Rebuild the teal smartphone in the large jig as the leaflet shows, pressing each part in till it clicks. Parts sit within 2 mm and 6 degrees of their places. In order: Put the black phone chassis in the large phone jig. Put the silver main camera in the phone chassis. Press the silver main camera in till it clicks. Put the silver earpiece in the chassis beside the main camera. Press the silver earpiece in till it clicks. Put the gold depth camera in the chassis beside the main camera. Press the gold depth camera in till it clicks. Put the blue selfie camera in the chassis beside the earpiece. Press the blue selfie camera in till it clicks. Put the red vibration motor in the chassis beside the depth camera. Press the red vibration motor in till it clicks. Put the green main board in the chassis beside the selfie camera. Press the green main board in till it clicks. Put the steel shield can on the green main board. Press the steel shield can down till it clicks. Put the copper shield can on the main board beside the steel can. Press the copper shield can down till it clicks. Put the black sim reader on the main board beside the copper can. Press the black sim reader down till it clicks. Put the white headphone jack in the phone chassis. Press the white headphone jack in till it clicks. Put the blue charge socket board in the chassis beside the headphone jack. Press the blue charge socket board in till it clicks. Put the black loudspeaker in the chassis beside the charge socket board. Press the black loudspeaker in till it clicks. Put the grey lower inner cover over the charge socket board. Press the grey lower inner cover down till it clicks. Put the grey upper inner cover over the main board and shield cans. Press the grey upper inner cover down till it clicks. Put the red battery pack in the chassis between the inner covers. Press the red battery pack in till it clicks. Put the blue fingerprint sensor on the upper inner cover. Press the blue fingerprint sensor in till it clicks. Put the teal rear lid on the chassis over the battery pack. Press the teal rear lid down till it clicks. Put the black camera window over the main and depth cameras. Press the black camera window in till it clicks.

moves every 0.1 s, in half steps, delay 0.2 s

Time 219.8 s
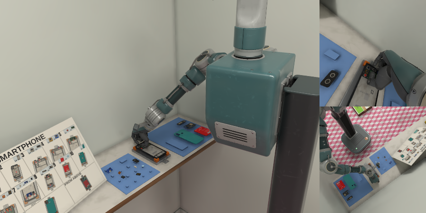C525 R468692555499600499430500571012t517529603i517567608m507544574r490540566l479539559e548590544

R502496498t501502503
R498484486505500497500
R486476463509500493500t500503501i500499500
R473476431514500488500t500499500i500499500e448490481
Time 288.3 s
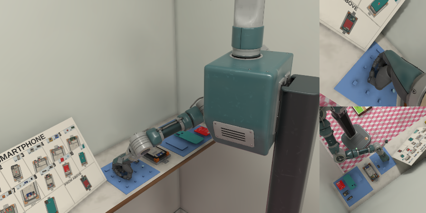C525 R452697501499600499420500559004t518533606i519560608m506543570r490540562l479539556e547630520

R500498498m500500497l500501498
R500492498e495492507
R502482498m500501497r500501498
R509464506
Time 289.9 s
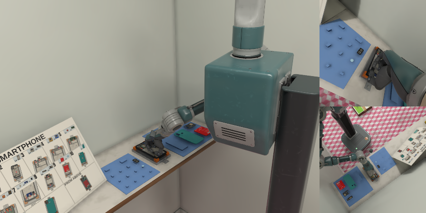C525 R489687533499600500427500569004t518533606i519560608m506544564r490542557l478541552e583613539

R525516518500506498500
R511510506
hold
hold
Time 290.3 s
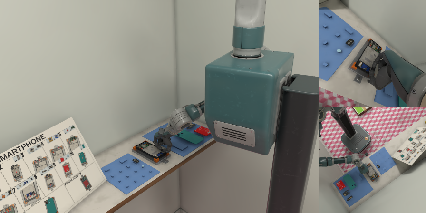C525 R495689538500600499430500572004t518533606i519560608m506544564r490542557l478541552e588612539

hold
hold
R500504498502498500500
R498506498
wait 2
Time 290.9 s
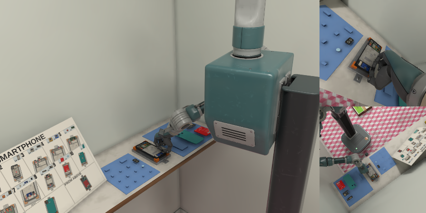C525 R495690538500600500430500571004t518533606i519560608m506544564r490542557l478541552e588612539

R500500498
hold
hold
hold
Rt500502499i500498499
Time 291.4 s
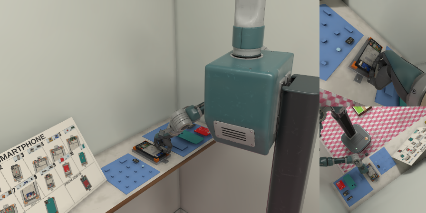C525 R495691538500600500430500571004t518533606i519560608m506544564r490542557l478541552e588612539

Rt500499500i500499500
Ri500501500
Rt500498500i500502500
hold
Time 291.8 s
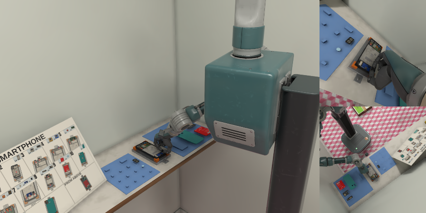C525 R495691538500600500430500571005t518532606i519560608m506544564r490542557l478541552e588612539

hold
Ri500501500m500500502r500500501l500500501
Rm500499504r500498503
R501494496l500500502
R501488496r500500502
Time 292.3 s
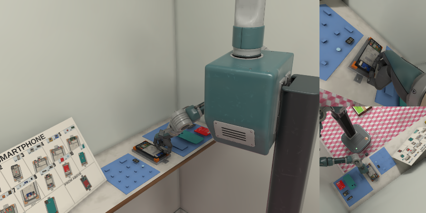C525 R495691538500600500430500571007t518531606i519562608m506544566r490541559l478541553e588612539

R500486498m500500503r500501503l500500502
Rt499500500i499501500m500500504r500501503
Rm500500504r500500504l501498503
Rm500500503r500500502l501498503
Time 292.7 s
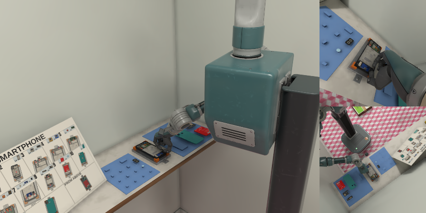C525 R495689538500600500430500571007t518531606i518562608m506543571r490541562l478541555e588611539

Rm500500502r500500502l501499503
Rr500500502
Rl500500502
R503500496
R514502490500500502500
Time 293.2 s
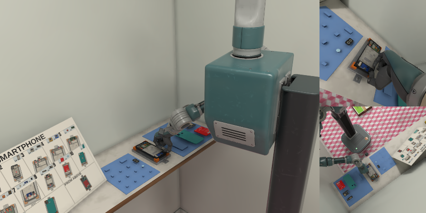C525 R495689538500600500430500571007t517531606i518563608m506543574r490540566l479539559e588611539

R523504483
R523506483
R514506490
R505506495
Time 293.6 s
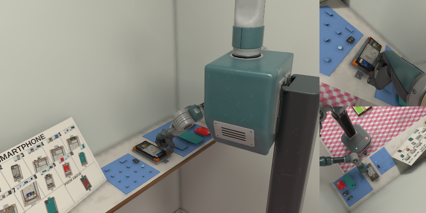C525 R498690536499600500430499571007t517531606i518563608m506543574r490540566l478539560e591611539

R503508496
R501516496
R503526496
R505530495e494506499
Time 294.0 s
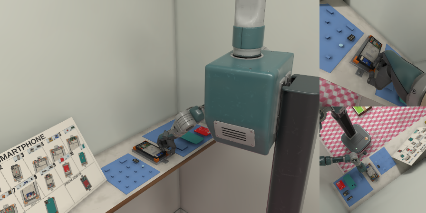C525 R499691536498600500430499571007t517531606i518562606m506543574r490540566l478539560e592612538

R507530493i499501503
Ri499502505
R508526491i499503506
Ri498504507
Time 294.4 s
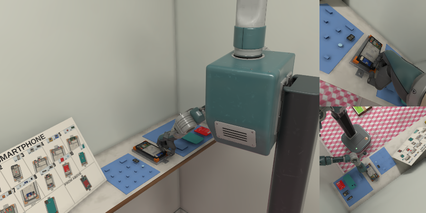C525 R498692537496600501430496571006t517531606i519560603m506543574r490540566l478539560e591612539

Ri498505508
Ri498506509
R508512491i498506509
R508486491i498507510
R505462493i498507508
R502440498
R500426498i500499498
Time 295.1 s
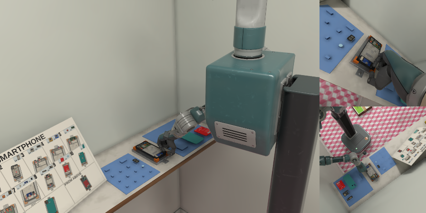C525 R499690536498600500430498571008t517531606i517564612m506543574r490540566l478539560e592610539

R501424496i501496495
R503442496i501496495
R500468498
R500492498
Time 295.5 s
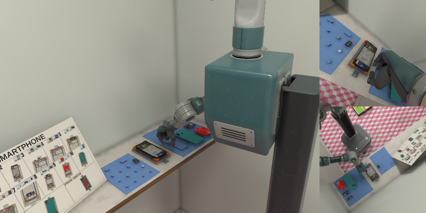C525 R499676536499600500430499571008t517531606i517564610m506543574r490540566l478539560e594604542

hold
hold
hold
R500500502
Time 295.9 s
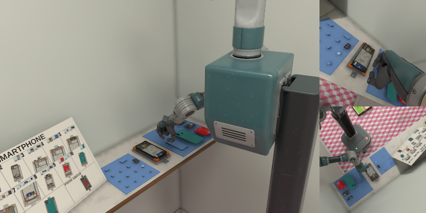C525 R499674536499600500430499571008t517531606i518563608m506543574r490540566l478539560e594604542

R495498517502500498500
R489496541505498495500e496502499
R484492562507498493500e496506497
R485492583507498493500e497512495
R486488601505498493500e497514493
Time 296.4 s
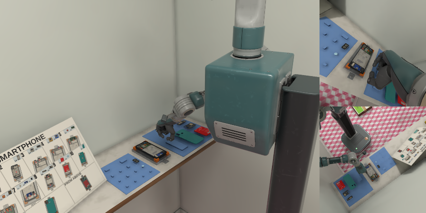C525 R498674541501600502429499571008t517531606i518563608m506543574r490540566l478539560e593604542

R491484616505498493500e497516493
R502480628503500494500e495518491
R515480634501500496500e498522489
R527482634498500498500e498524488
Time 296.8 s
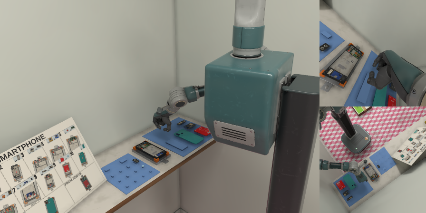C525 R496671563506600506428501570008t517531606i518563608m506543574r490540566l478539560e592608540

R542484630498500500500e498524488
R553492620498500502500e498524488
R563496610497502506500e500522486
R568504592497502508500e500522486
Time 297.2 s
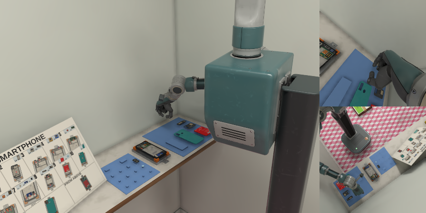C525 R502668590508600504429503570008t517531606i518563608m506543574r490540566l478539560e592612538

R571508576497502508500e502518488
R565510559499502508500e502516490
R554510543499502506500e499514492
R540508529499502504500e497510493
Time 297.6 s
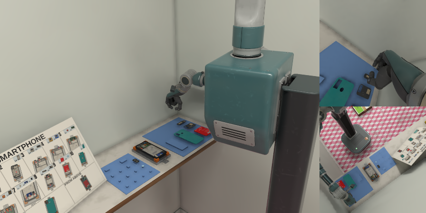C525 R516669609503600500429502571008t517531606i518563608m506543574r490540566l478539560e593616536

R522504514
R510500504
hold
hold
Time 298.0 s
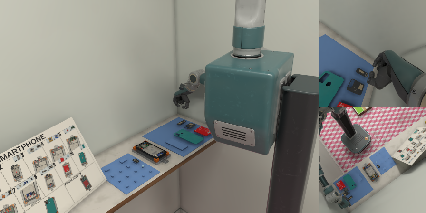C525 R522671615500600500430501571008t517531606i518563608m506543574r490540566l478539560e593617535

hold
R500508502500504502500t500496500i500504499
R501524506500506502500
R501550504500510500500
R500568500502512500500
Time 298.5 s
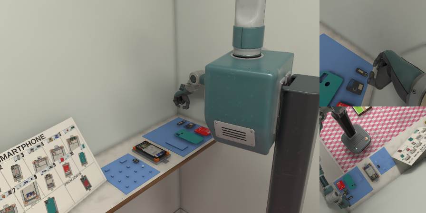C525 R523673616500600499432500573012t517528606i518566607m506543574r490540566l478539560e592618535

R501578496502514500500
R501574496502514500500
R501558496502512500500
R501538496502508500500
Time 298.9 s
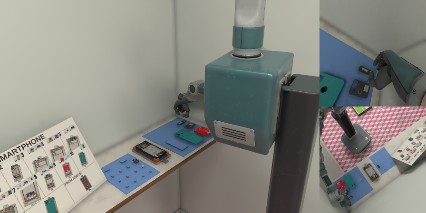C525 R523688616499600500438500579013t517527606i518567607m506543574r490540566l478539560e586623532

R503518496
hold
R501498496500502500500
hold
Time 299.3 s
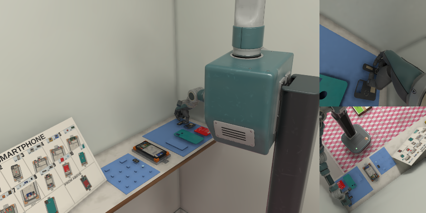C525 R523693616499600500441499581013t517527606i518567607m506543574r490540566l478539560e584625531

hold
R501496496
hold
hold
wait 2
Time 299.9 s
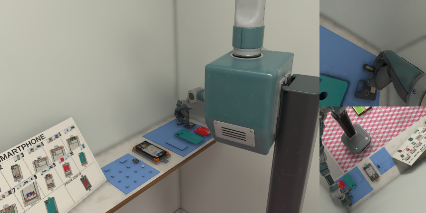C525 R523693616499600500442499581013t517527606i518567607m506543574r490540566l478539560e584625531

R500504498
R498510498
R498510498502498500500
R498506498
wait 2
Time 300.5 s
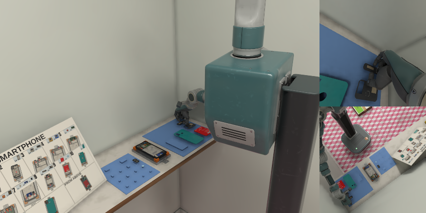C525 R522695617499600501441499581013t517527606i518567607m506543574r490540566l478539560e582625531

hold
hold
hold
Rt500505500i500496500
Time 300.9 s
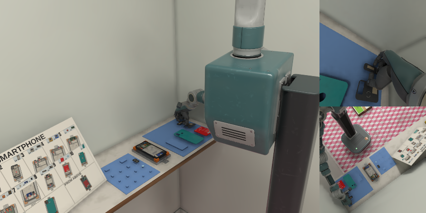C525 R522695617499600501441499581013t517527606i518567607m506543574r490540566l478539560e582625531

hold
Ri500496500
Rt500499500i500500501
Rt500499499i500498499r500500499l501500499
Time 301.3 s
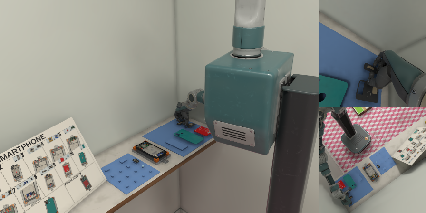C525 R522695617499600501441499581008t517530606i518564607m506543574r490540566l478539560e582625531

Rt501501498i501497498m500500497r500500497l501500497
hold
Rt500503499i500497499m500500497r500500497l501500497
Rt500502500i500497500m500500497r500500497l500500498
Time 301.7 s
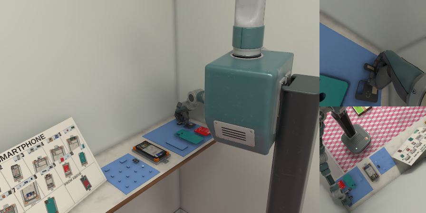C525 R522695617499600501441499581008t518530605i518563607m506543572r490540564l479539558e582625531

Rt500502500m500500497l500500498
Rt500503500i500497500m500500497r500500497l500500498
R501498496t500503499i500496499m500500497l501501498
R501492496m500500497r500501497
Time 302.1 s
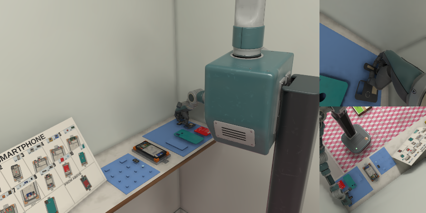C525 R522695617499600501441499581007t518531606i518562607m506543568r490540561l479539555e582625531

R501482494
R497462481m500501498l500501499
R490450464
R477458431
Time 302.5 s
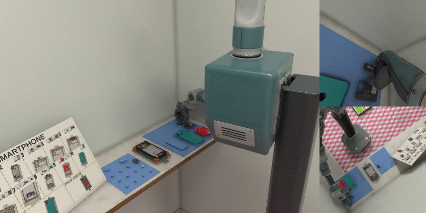C525 R522693616499600501441499581007t518531606i518562608m506543565r490541559l479540553e585625531

R465476403r500501499l500500499
R460492384
R458496382498498500500
R458498384
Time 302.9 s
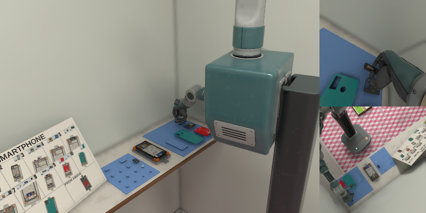C525 R517686602499600501441498581007t518531606i518562608m506544564r490542558l479541552e594628525

R458498386500498500500
R458500384500498500500
R458500382
R458498384
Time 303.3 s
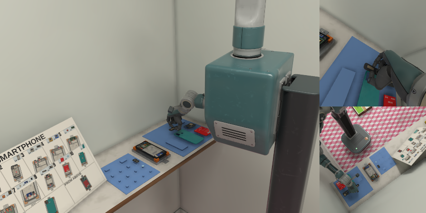C525 R508686579499600501440498580007t518531606i518562608m506544564r490542557l478541552e597634518

R458498384
R458500384500498500500
R460500386
R464502399
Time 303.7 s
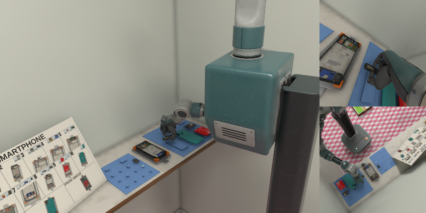C525 R500686556499600501440499580007t518531606i518562608m506544564r490542557l478541552e594641508

R469506414
R480512438498498500500
R488514462
R495510483500498500500
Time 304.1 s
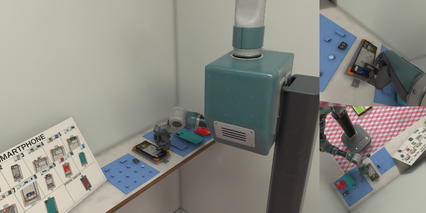C525 R493687537499600501439498579007t518531606i518562608m506544564r490542557l478541552e590647500

hold
hold
R500500498
hold
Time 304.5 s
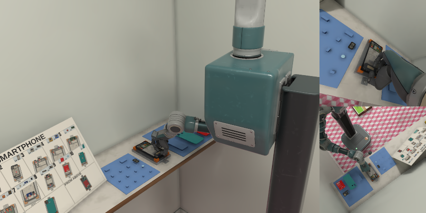C525 R492689534499600501438499579007t518531606i518562608m506544564r490542557l478541552e590647499

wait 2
R500500498500496500500
R500502500500494500500
R502504500
R502506498500498500500
hold
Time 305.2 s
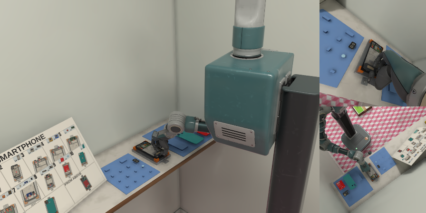C525 R492690535499600501436499577007t518531606i518562608m506544564r490542557l478541552e590647500

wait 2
Rt500501499i500498499
Rt500501500i500499500
Rt500499500i500501500
Rt500498500i500502500
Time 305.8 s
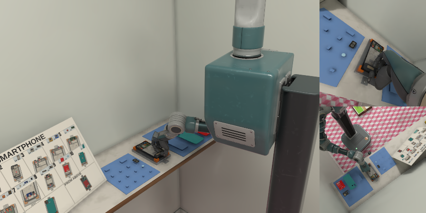C525 R492690535499600500436499577007t518531606i518562608m506544564r490542557l478541552e590647500

Rt500497501i500503500
Rt500497500
Rm500499503r500500502l500499502
Rm500500506r500499504l501498503
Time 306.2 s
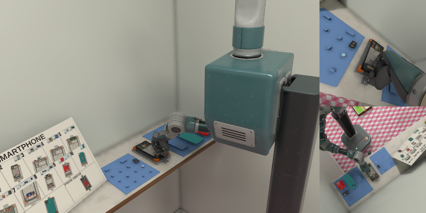C525 R492690535499600500436499577010t517529607i518565608m506544564r490542557l478541552e590647500

Rm500500506l500499505
R498498498m500500506
R498494498m500500504r500500502l500500503
R500488498m500500503r500500502l501499502e500496510
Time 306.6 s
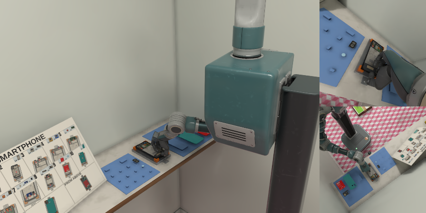C525 R492690535499600500436499577012t518528606i518565608m506544570r490541561l479539556e590647500

R500488498r500500502l500500502e502494511
R500492498r500500502l500500502
Rr500500502
hold
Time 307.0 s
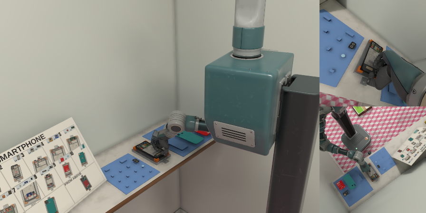C525 R492689535499600501436499577012t518528606i518566608m506544574r490541563l478539559e590646501

Rr500499501
Rr500499501
hold
R502500498t500498501i500502500
R510500504500496500500
R518500511500492500500t500499500
R522498514502488500500
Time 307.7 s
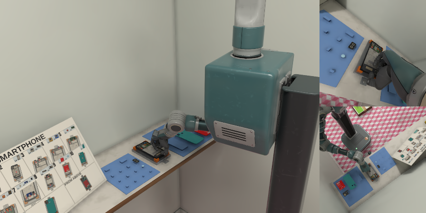C525 R492689535499600500435499576014t518527607i518567608m506544574r490540566l478539560e591646501

R518498511502488500500
R509500506
hold
hold
